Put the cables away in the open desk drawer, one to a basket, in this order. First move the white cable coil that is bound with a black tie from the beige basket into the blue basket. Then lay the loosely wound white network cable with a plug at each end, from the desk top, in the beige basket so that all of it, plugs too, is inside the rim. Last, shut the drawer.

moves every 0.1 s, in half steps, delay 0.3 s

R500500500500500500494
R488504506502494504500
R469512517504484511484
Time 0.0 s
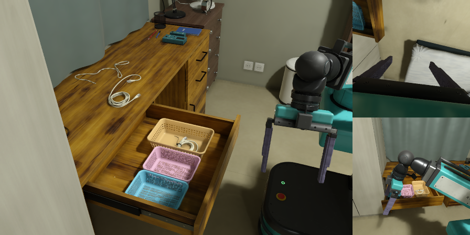C536 R576647385489591459596499472128e601592430

R445522529507470520500
R424528540510460530474
R414534550513454535500
R413538557516450535489
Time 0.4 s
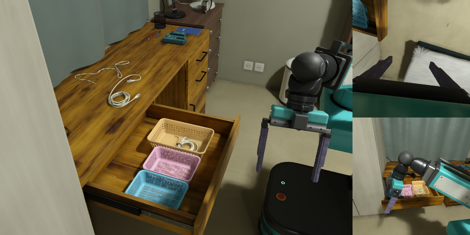C536 R570650389487591461598507483112e597594431

R415538561519450535500
R417538565520450536490
R422538572522452534500
R427538575524452531489
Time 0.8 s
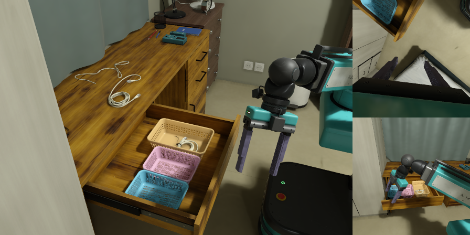C536 R555656398479590463595528514091e590599437

R430538578528452529500
R432538579530452530490
R438538581531452529500
R441538586532452524490
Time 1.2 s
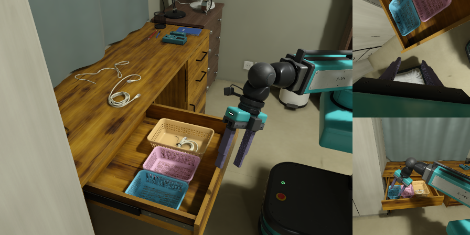C536 R537665415469590469571543555070e580607448

R445538589533454523500
R448538591534454521492
R454538593537454521500
R457538596537454518494
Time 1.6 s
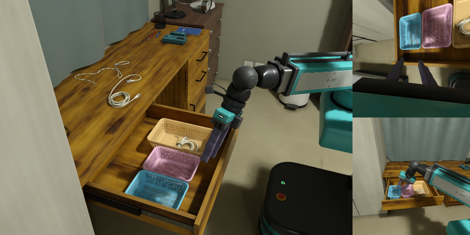C536 R526672430463589475543540581050e575613455

R461538596538454516500
R465538599539456515500
R472538599534468511500
R476536603525488507500
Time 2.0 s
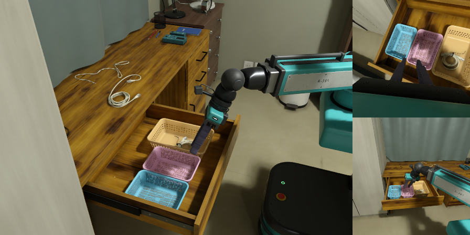C536 R516680449457589484508522597036e570620466

R482536602513508503500
R487536599506522502497
R492530582500526503500
R495522562500520503500
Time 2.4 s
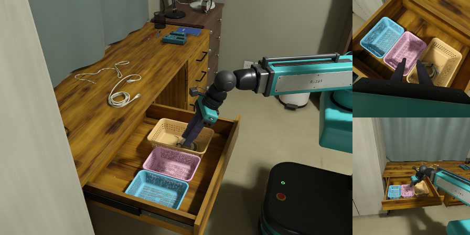C536 R510689473453588496492500600036e567628480

R496512538502512501500
R498506516501506498497
hold
R500500500500500500500
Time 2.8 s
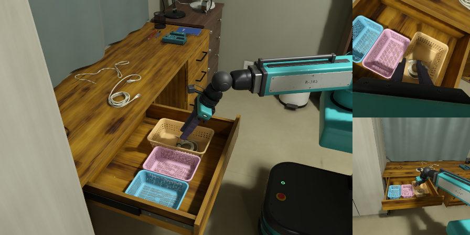C536 R508694486451587503505500600033e567633487

hold
hold
hold
R502520497501498498500
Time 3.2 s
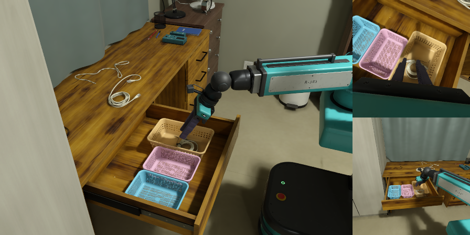C536 R508694487451587503506500600033e567633487

R505544496500496497497
R508564496498496496500
R508572496499496494500
R508566496
R504556498
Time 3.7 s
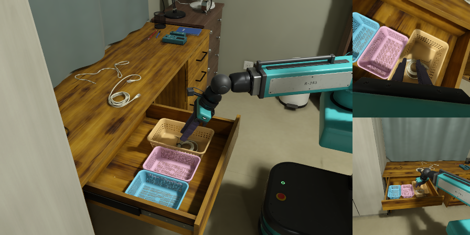C536 R509700486452588502505500600033e567639487

R503544500
R500538500
R500522500
R500508500
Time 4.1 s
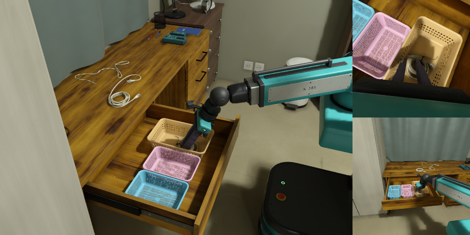C536 R510713486454589502503500600030e566648487

hold
R500500500500498500495
hold
hold
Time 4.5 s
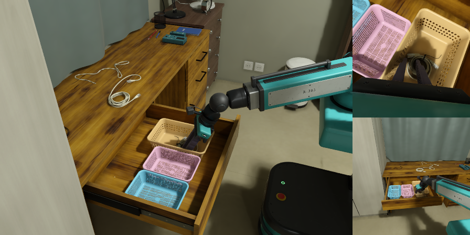C536 R510717486454589502503500600030e566651487

hold
R500500500500502500495
hold
R500500500500500500495
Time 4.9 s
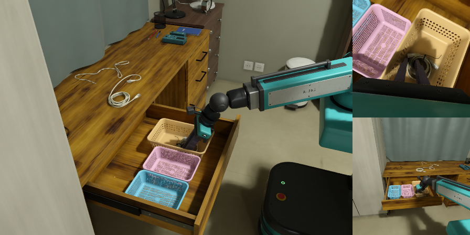C536 R510717486454589501502500600025e566651487

hold
hold
hold
R497478500
R494454501
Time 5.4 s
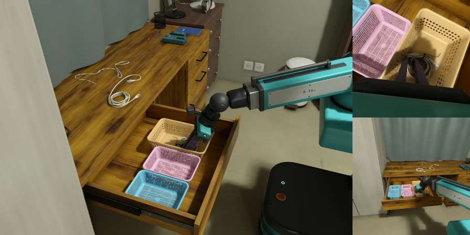C536 R510717486454589501503500600021e566651487

R491430498
R488418493500498500505
R483412482500494500500
R481418473500490500500
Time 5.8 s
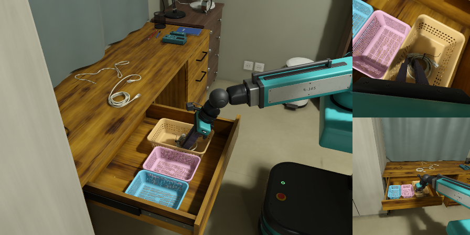C536 R509709486454589501503500600021e566644487

R481436473500488500500
R486456479500490500500
R493476487
hold
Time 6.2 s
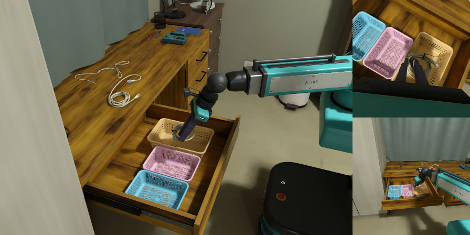C536 R506693481455589499497500600021e562630485

hold
hold
R496502479500492500500
R490502454500484500500
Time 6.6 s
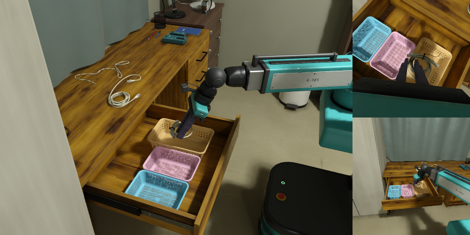C536 R505690479455589498494500600021e561628484

R484500429500474500500
R480500411500470500500
R480500401500466500500
R479502399498466499500
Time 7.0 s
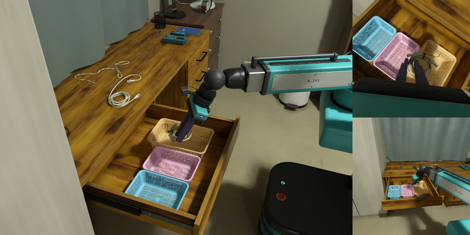C536 R503690473455589494487500599021e560628481

R478500400497464500500
R478500400499464502500
R481500400499466502500
R481502400500466500500
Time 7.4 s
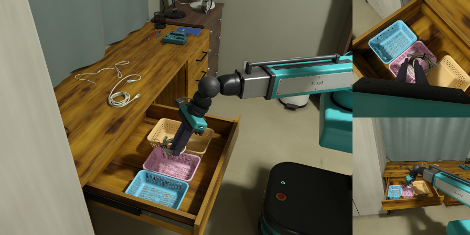C536 R499690453458589484464500593021e554628471

R480504404500464500500
R483512411498466499500
R488534430497472500500
R492556451499480502500
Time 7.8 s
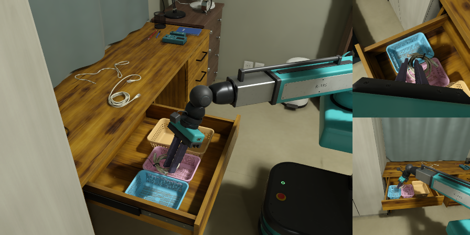C536 R495691432463589474441499581021e546628459

R497572475500488500500
R499578492500494500500
R500570500500496500500
R502556501
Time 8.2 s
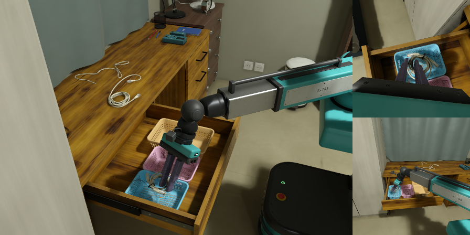C536 R493701418469589467427500569021e538637449

R500544500
R500538500500500500510
R500522500500500500506
R502508501
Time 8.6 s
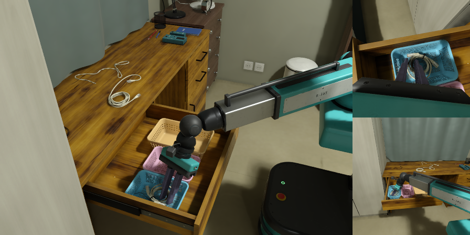C536 R493713418470589467426500567021e537646450

hold
hold
hold
hold
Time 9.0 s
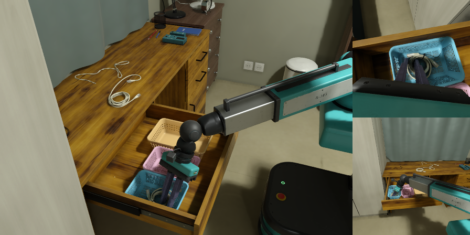C536 R493717418469589466426500567031e537651450

hold
R500476500
R500450503
R504424505
R501410508
R495404519500504500500
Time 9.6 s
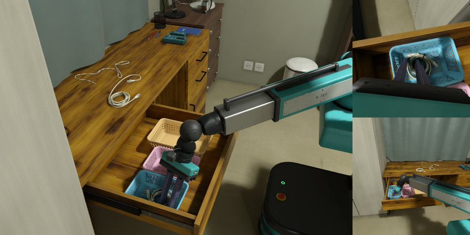C536 R493715418469589467426500567027e537650450

R485408536499510502503
R469422560498520503500
R458436578496530505506
R450448588497536508500
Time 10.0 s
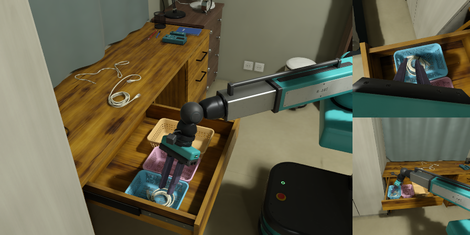C536 R493698420469589467427500568027e538635451

R448454594497536508500
R447456595497536508500
R447458595498536506505
R447460595498536506500
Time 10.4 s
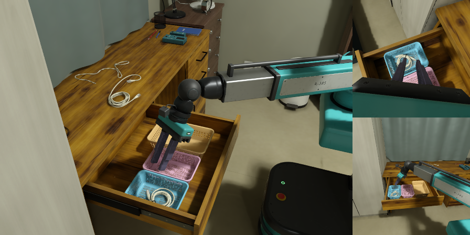C536 R485684435460587472441499581033e537624461

R446462597497534508500
R447466598497534508500
R446468600498536506504
R448472601499534504500
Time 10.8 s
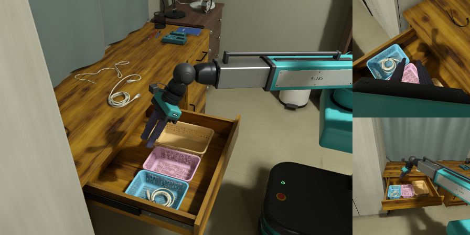C536 R473674457450585482466499594038e532616475

R448478601501528506500
R447484603500526503500
R448488601502524501503
R448490601502524501500
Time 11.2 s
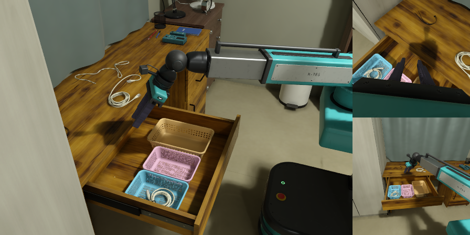C536 R461667478444582494490501599042e525612486

R449494602500524503500
R448496604500524503500
R449498602502522501503
R449498599502522501500
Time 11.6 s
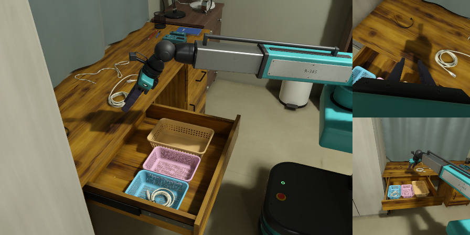C536 R452665497443582503505500600045e517611495

R454498593502522501500
R463498575502518501500
R474498553502512501500
R487498527
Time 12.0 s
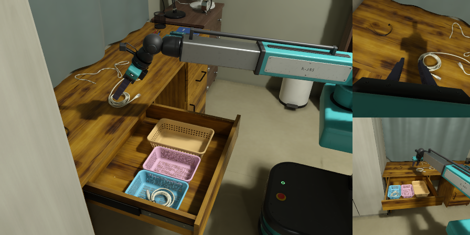C536 R441665518443581512521500598048e505611508

hold
hold
hold
R500500500
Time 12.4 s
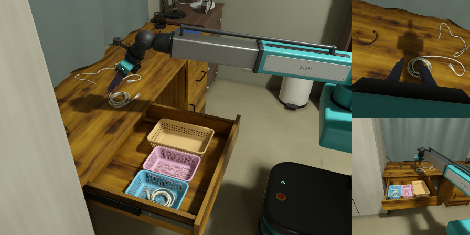C536 R435664530444581518530500595048e499610515

R497512500
R495532504
R490552507
R490566507
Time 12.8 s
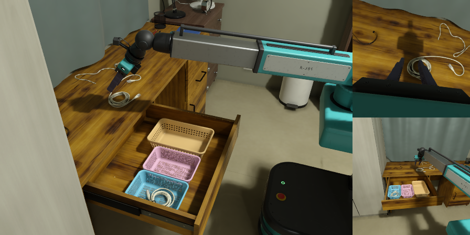C536 R435664530444581518530500595048e499610514

R491566506
R492558504
R495548504
R497544500
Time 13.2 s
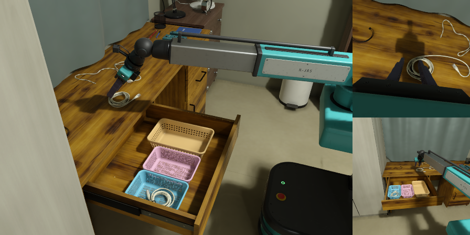C536 R433674531444581518530500595048e497619515

R497532500
R498514499
hold
R500500500498500499496
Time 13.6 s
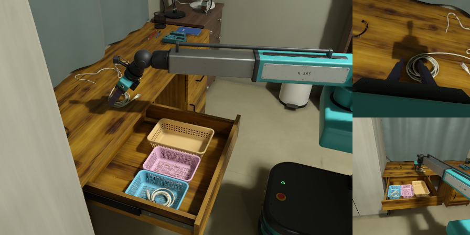C536 R432686531444581518530500595048e496630516

hold
hold
R502500501
hold
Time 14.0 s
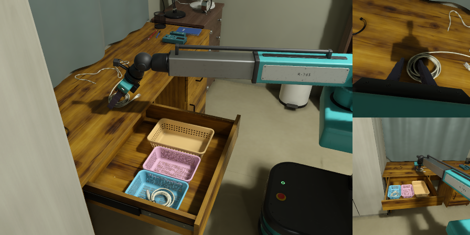C536 R432687531444581518530500595048e496630516

R500500500500500500496
hold
R500500500500500500496
hold
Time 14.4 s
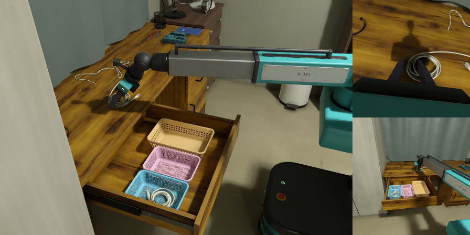C536 R432687531444581517530500595040e496630516

R500500500500500500496
hold
R500500500500500500496
hold
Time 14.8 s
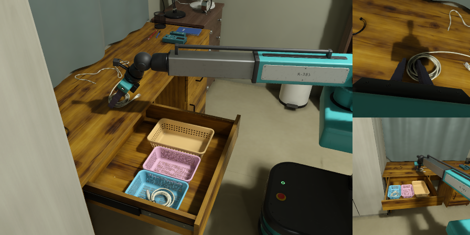C536 R432687531444581517530500595032e496630516

R500500500500500500496
hold
R500500500500500500496
hold
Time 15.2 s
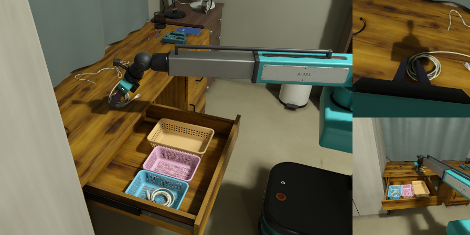C536 R432687531444581517530500595028e496630516

R500500500500500500496
hold
R500500500500500500496
hold
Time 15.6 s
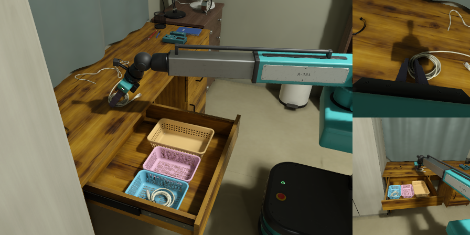C536 R432687531444581517530500595020e496630516

R500500500500500500497
hold
R500500500500500500497
R500500500500500500497
R500500500500500500497
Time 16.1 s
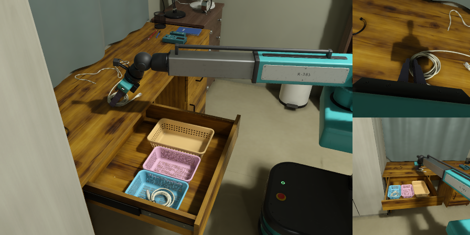C536 R432687531444581518530500595012e496630516

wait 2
R500480500
R500460503
R504440505500500500497
R509432512
R514416521
R519402527
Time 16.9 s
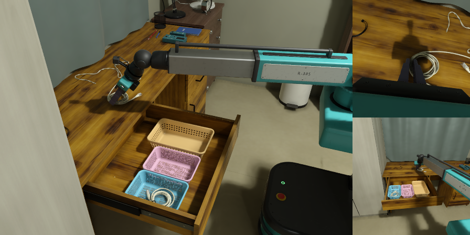C536 R432683531444581518530500595012e496627516

R521394531500500500497
R522394530
R522396530
R521402531
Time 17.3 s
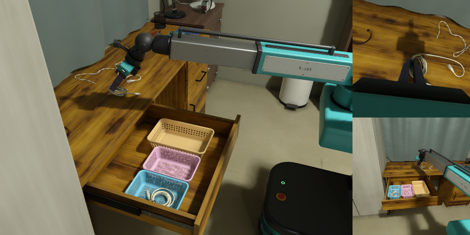C536 R435666535444581518530500595012e498612520

R516420525
R511442516
R507470508
R502490504
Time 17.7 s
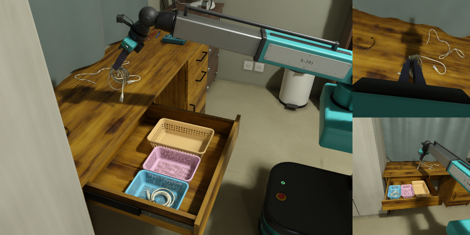C536 R439645542444581518530500595011e502593525

hold
hold
hold
hold
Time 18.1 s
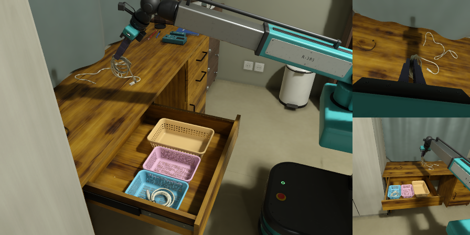C536 R441637544444581517530500595011e504586527

hold
hold
hold
hold
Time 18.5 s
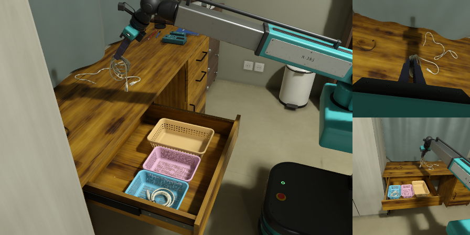C536 R441637544444581518530500595011e503586527

hold
hold
hold
hold
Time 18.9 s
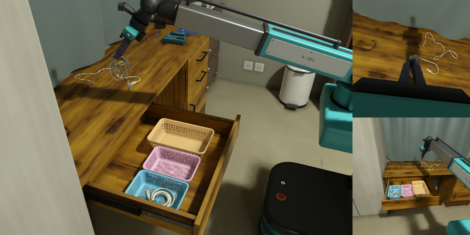C536 R441637544444581518530500595011e503586527

hold
hold
hold
hold
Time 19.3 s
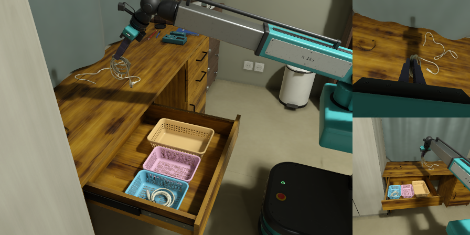C536 R441637544444581518530500595011e503586527

hold
R508474503496504502500
R515444507493510502500
R524410511488516503500
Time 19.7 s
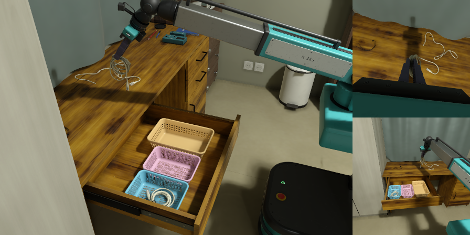C536 R441637544444581518530500595011e503586527

R530394510485520503500
R540386503482524504500
R551390489482526504500
R566406470478530503500
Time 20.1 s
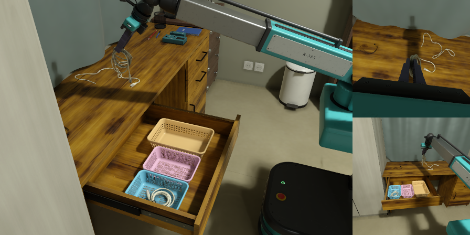C536 R444627545444581517536505593011e506577528

R579426452473532502500
R588450434472534501500
R593470425472534501500
R594484421472532501497
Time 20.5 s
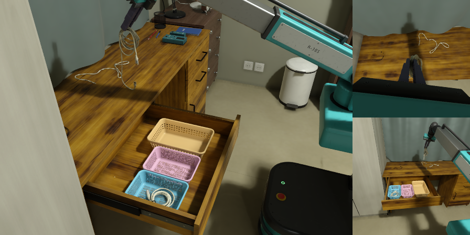C536 R454605543446582516553519583011e514557527

R593490418473530499500
R593496418473530499500
R592504417473530499500
R590512418474528501500
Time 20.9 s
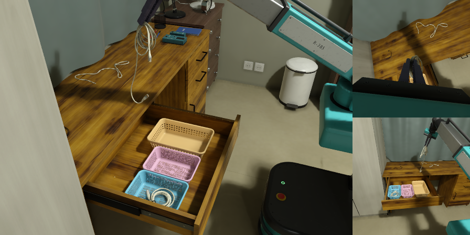C536 R473597528448584512570534563010e531550517

R588520421476524502500
R583530425479520504500
R579536430479518504500
R579542430480518503500
